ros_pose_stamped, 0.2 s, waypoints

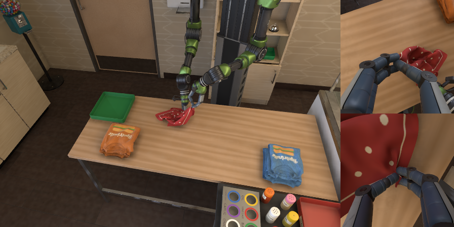R 418 -62 15, -4 -4 -100, -73 -68 6, 0, tips 0 -5 140, 12 7 143, -12 7 143. L 514 75 217, 49 -1 -87, -1 -100 0, 0, tips 0 1 139, 12 -4 145, -12 0 143. Base. Camera 1322 619 1190, -50 -46 -73, -63 78 -6
right_pose: {position: {x: 0.4178, y: -0.0623, z: 0.0146}, orientation: {x: 0.918, y: -0.396, z: -0.011, w: 0.026}}
right_gripper: {position: 0.0000}
right_thumb: {thumb_x: 0.0000, thumb_y: -0.0047, thumb_z: 0.1396}
right_index: {index_x: 0.0115, index_y: 0.0067, index_z: 0.1434}
right_middle: {middle_x: -0.0115, middle_y: 0.0071, middle_z: 0.1434}
left_pose: {position: {x: 0.5138, y: 0.0750, z: 0.2168}, orientation: {x: 0.968, y: -0.006, z: 0.251, w: 0.001}}
left_gripper: {position: 0.0000}
left_thumb: {thumb_x: 0.0000, thumb_y: 0.0011, thumb_z: 0.1394}
left_index: {index_x: 0.0115, index_y: -0.0040, index_z: 0.1446}
left_middle: {middle_x: -0.0115, middle_y: -0.0002, middle_z: 0.1427}
base: {forward: 0.0000, left: 0.0000, turn_left: 0.000}

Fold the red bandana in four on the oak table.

right_pose: {position: {x: 0.4195, y: -0.0607, z: 0.0152}, orientation: {x: 0.917, y: -0.396, z: -0.016, w: 0.033}}
right_thumb: {thumb_x: 0.0000, thumb_y: -0.0027, thumb_z: 0.1396}
right_index: {index_x: 0.0115, index_y: 0.0030, index_z: 0.1425}
right_middle: {middle_x: -0.0115, middle_y: 0.0034, middle_z: 0.1425}
left_pose: {position: {x: 0.5139, y: 0.0750, z: 0.2167}, orientation: {x: 0.968, y: -0.006, z: 0.251, w: 0.001}}
left_thumb: {thumb_x: 0.0000, thumb_y: -0.0166, thumb_z: 0.1284}
left_index: {index_x: 0.0115, index_y: 0.0148, index_z: 0.1339}
left_middle: {middle_x: -0.0115, middle_y: 0.0144, middle_z: 0.1344}
base: {forward: 0.0000, left: 0.0002, turn_left: 0.000}
